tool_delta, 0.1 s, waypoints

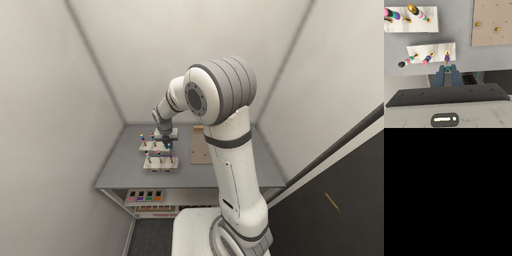R -126 559 441, 0 100 0, 100 0 3, 15. Base. Camera 1617, 0 69 72, 100 0 0

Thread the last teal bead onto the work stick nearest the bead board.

R500498523500501500498 B500500500
